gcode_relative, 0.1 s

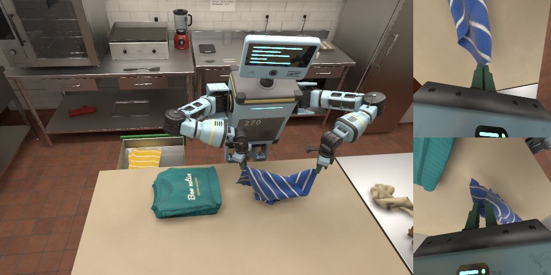R 336 -147 1039, 1 20 -98, -74 66 12, 13. L 396 228 1034, 1 1 -100, -86 51 -1, 2. Base. Camera 1169 -465 2004, -74 11 -67, 12 99 3

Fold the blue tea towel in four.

T1 G91 G1 X-0.2 Y-2.8 Z12.7 A-0.3 B-0.3 C2.1 S6.3
T2 G91 G1 X-3.6 Y4.7 Z14.1 A0.2 B0.1 C-2.2 S0.0
